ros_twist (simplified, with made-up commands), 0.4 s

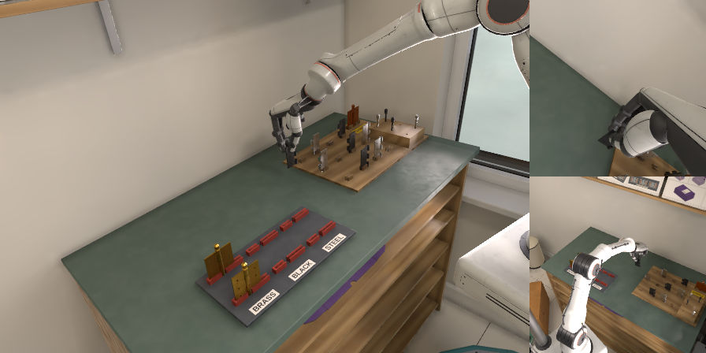R 749 225 140, 10 -3 -99, 97 23 9, 0, tips 21 55 176, 33 74 178, 8 74 177, -14 60 80, -31 59 72. Base. Camera -154 782 671, 76 -39 -51, -51 -85 -11

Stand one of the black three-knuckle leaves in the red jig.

twist: {linear: {x: -0.152, y: 0.189, z: -0.007}, angular: {x: -0.05, y: -0.02, z: 0.00}}
gripper: {position: 0.000}
thumb: {thumb_x: 0.000, thumb_y: 0.000, thumb_z: 0.000}
index: {index_x: 0.000, index_y: 0.000, index_z: 0.000}
middle: {middle_x: 0.000, middle_y: 0.000, middle_z: 0.000}
ring: {ring_x: -0.002, ring_y: 0.003, ring_z: -0.001}
little: {little_x: 0.000, little_y: 0.000, little_z: 0.000}
cmd_vel: {linear: {x: 0.000, y: 0.000}, angular: {z: 0.000}}
